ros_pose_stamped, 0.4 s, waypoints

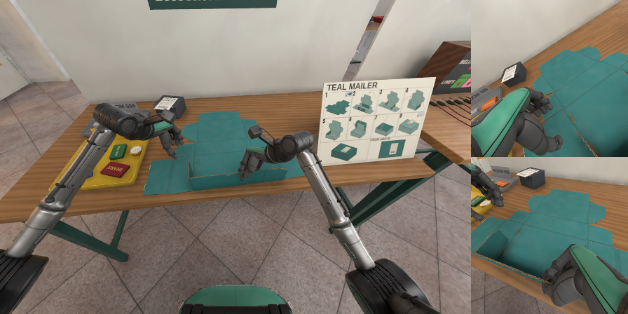R 477 -18 838, -31 49 -81, 95 18 -25, 0, tips 13 33 123, 21 44 124, 4 48 124, -12 50 119, -27 49 108. L 545 199 892, 1 -20 -98, -100 0 -1, 51, tips 15 -14 125, 21 -80 125, 4 -80 125, -12 -80 122, -28 -82 109. Base. Head 0 39. Camera 147 0 1279, 68 0 -73, 0 -100 0
right_pose: {position: {x: 0.4766, y: -0.0182, z: 0.8382}, orientation: {x: -0.634, y: -0.710, z: -0.085, w: 0.293}}
right_gripper: {position: 0.0000}
right_thumb: {thumb_x: 0.0125, thumb_y: 0.0330, thumb_z: 0.1232}
right_index: {index_x: 0.0208, index_y: 0.0443, index_z: 0.1235}
right_middle: {middle_x: 0.0038, middle_y: 0.0483, middle_z: 0.1237}
right_ring: {ring_x: -0.0116, ring_y: 0.0502, ring_z: 0.1192}
right_little: {little_x: -0.0271, little_y: 0.0495, little_z: 0.1081}
left_pose: {position: {x: 0.5448, y: 0.1993, z: 0.8918}, orientation: {x: 0.704, y: -0.702, z: 0.074, w: 0.071}}
left_gripper: {position: 0.0506}
left_thumb: {thumb_x: 0.0151, thumb_y: -0.0141, thumb_z: 0.1246}
left_index: {index_x: 0.0212, index_y: -0.0797, index_z: 0.1251}
left_middle: {middle_x: 0.0041, middle_y: -0.0796, middle_z: 0.1253}
left_ring: {ring_x: -0.0124, ring_y: -0.0798, ring_z: 0.1217}
left_little: {little_x: -0.0275, little_y: -0.0820, little_z: 0.1090}
base: {forward: 0.0000, left: 0.0000, turn_left: 0.000}
head: {pan: 0.002, tilt: 0.682}

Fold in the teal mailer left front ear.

right_pose: {position: {x: 0.4318, y: -0.0203, z: 0.8369}, orientation: {x: -0.632, y: -0.712, z: -0.082, w: 0.296}}
right_thumb: {thumb_x: 0.0138, thumb_y: 0.0649, thumb_z: 0.1082}
right_index: {index_x: 0.0169, index_y: 0.0193, index_z: 0.1076}
right_middle: {middle_x: 0.0049, middle_y: 0.0384, middle_z: 0.1181}
right_ring: {ring_x: -0.0116, ring_y: 0.0500, ring_z: 0.1191}
left_pose: {position: {x: 0.5478, y: 0.2195, z: 0.8910}, orientation: {x: 0.601, y: -0.785, z: 0.145, w: 0.030}}
left_gripper: {position: 0.0507}
left_thumb: {thumb_x: 0.0152, thumb_y: -0.0143, thumb_z: 0.1238}
left_index: {index_x: 0.0213, index_y: -0.0802, index_z: 0.1251}
left_middle: {middle_x: 0.0041, middle_y: -0.0801, middle_z: 0.1253}
left_ring: {ring_x: -0.0124, ring_y: -0.0802, ring_z: 0.1217}
left_little: {little_x: -0.0275, little_y: -0.0821, little_z: 0.1090}
